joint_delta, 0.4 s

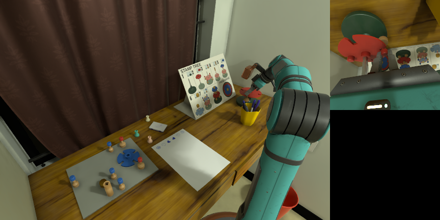R joints 79 7 94 32 73 -83, 305 -662 104, 52 -4 -85, 7 100 0, 17. Camera 119 359 617, 52 -64 -56, -79 -61 -4

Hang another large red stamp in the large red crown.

R501505497501498498483
